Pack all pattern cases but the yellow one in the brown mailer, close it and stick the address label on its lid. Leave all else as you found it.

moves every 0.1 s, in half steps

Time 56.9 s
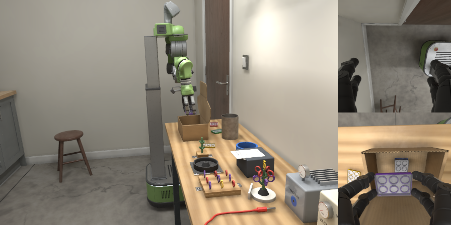C514 R526590619508600499490501600065t518457646i518539646m482539646r482458647e520548693 L538600944500600500508500400126t518574647i518426647m482426647r482574647e519560873

R501532530503500499500e500520525
R502518515e501510509
R499504504502500501500e500502500
R500500500e501498496
Re501498496
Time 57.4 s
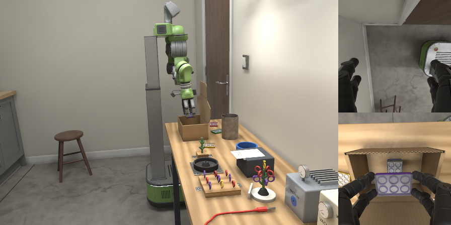C514 R526595623508600501490500600065t518457646i518539646m482539646r482458647e520551697 L538600944500600500508500400126t518574647i518426647m482426647r482574647e519560873

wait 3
R499500502
hold
hold
R500498500
hold
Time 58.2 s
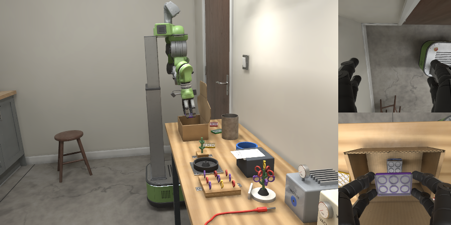C514 R526594623508600501490500600065t518457646i518539646m482539646r482458647e520551697 L538600944500600500508500400126t518574647i518426647m482426647r482574647e519560873

R504506501
R512518502
R516534503
R512552502501500498500
R508560500
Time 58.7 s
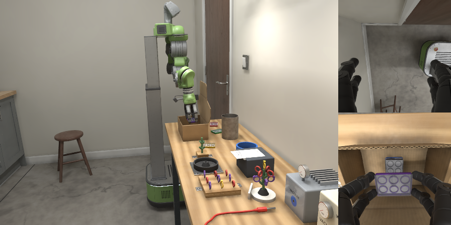C514 R529604623509600502490499600065t518457646i518539646m482539646r482458647e521555697 L538600944500600500508500400126t518574647i518426647m482426647r482574647e519560873

R502558501
R500548500498502499500
R498534499
R499524502
R499518502
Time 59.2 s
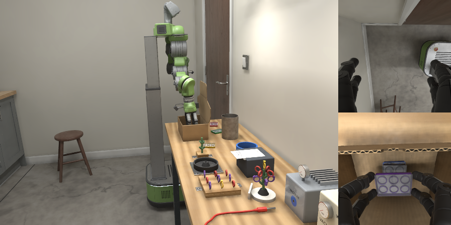C514 R530614623509600501491500600065t518457646i518539646m482539646r482458647e521561699 L538600944500600500508500400126t518574647i518426647m482426647r482574647e519560873

R499512502t500503500i500492499m500492499r500510499
Rt500499500i500499500m500499500r500500501
Ri500501500m500501500r500499500
R498500499t500499500i500502500m500502500r500499500
Rt500498500i500502500m500502500r500499500
